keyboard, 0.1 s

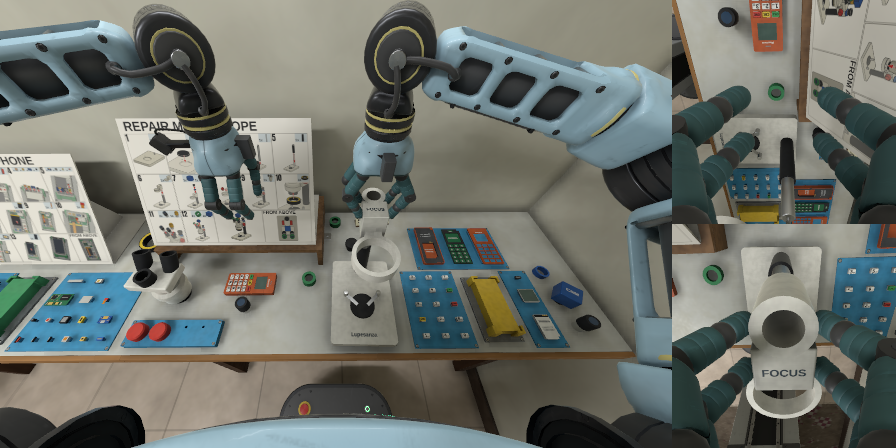R 68 281 280, 1 100 -1, 100 -1 -1, 35, tips 19 -26 130, 19 26 131, -19 26 131, -19 -27 131. L -169 284 293, 1 100 0, 2 0 100, 42, tips 19 29 131, 19 -29 131, -19 -30 131, -19 30 131. Base. Head 0 50. Camera 1369, 0 77 64, 100 0 0

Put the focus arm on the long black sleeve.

R> f6 x15
